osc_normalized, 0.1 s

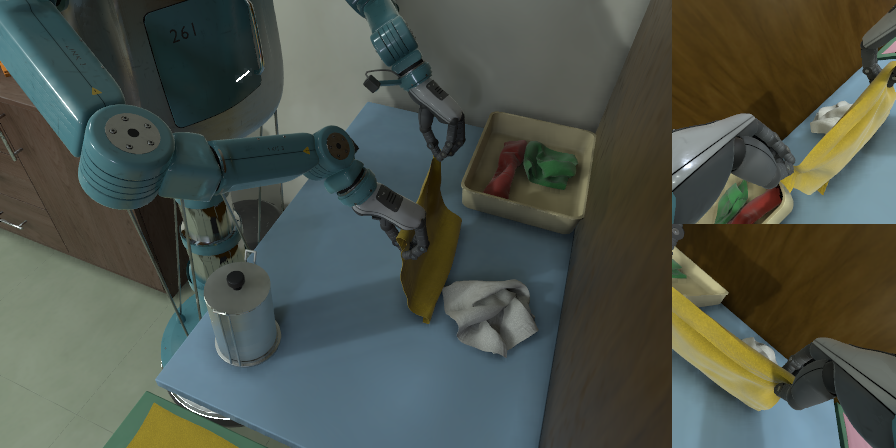R 504 36 951, 11 11 -99, 95 28 13, 0, tips 15 48 121, 22 55 125, 4 53 124. L 433 252 989, 14 -9 -99, -98 -13 -13, 0, tips 12 -45 122, 20 -53 124, 4 -54 125. Base. Camera 791 -495 1582, -45 55 -70, 77 63 0

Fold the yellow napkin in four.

[-0.041, -0.010, -0.047, -0.003, 0.002, 0.000, 1.00, 0.000, 0.000, 0.000, 0.000, 0.000, 0.000, 0.000, 0.000, 0.000, -0.052, -0.014, -0.053, 0.002, 0.006, 0.000, 1.00, 0.000, 0.000, 0.000, 0.000, 0.000, 0.000, 0.000, 0.000, 0.000, 0.000, 0.000, 0.000]
